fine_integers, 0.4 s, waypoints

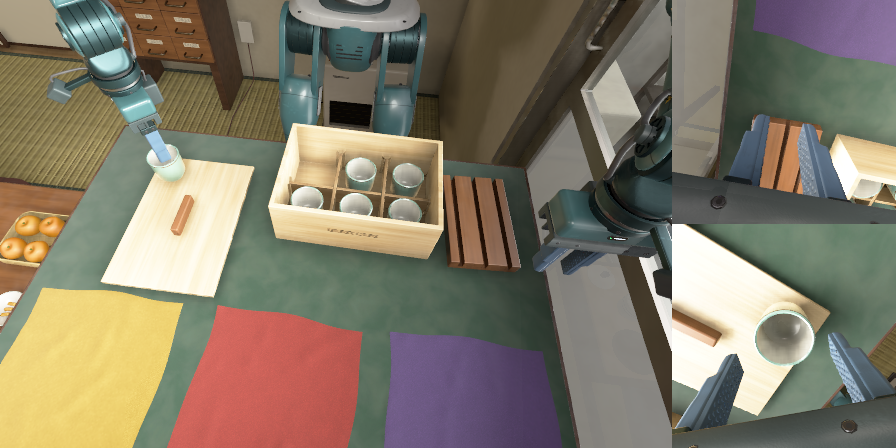R 398 -323 851, 0 0 -100, -73 -69 0, 74. L 593 324 923, 0 0 -100, 0 -100 0, 26. Base. Camera 828 56 1342, -52 -5 -85, -12 99 2
39786,-32287,85116,28836,-12422,88,7411,59311,32373,92293,31404,-47,70,2605,0,0,0

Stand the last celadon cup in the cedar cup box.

39783,-32286,79893,28782,-12388,112,7411,59312,32379,92279,31405,-47,66,2605,15,5,0
